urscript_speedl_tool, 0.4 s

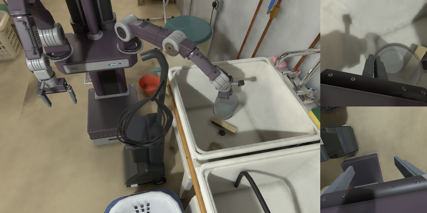R -468 825 622, 0 100 0, -98 0 -18, 110. L 399 862 732, 49 78 39, -22 54 -81, 6. Camera 1567, 2 81 59, 100 -2 0

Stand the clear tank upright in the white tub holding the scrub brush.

speedl(in_tool([0.000, 0.000, 0.000, 0.00, 0.00, 0.00]), a=5) # right
rq_move(0) # right
speedl(in_tool([-0.037, -0.016, 0.018, -0.16, -0.19, -0.25]), a=5) # left
rq_move(255) # left
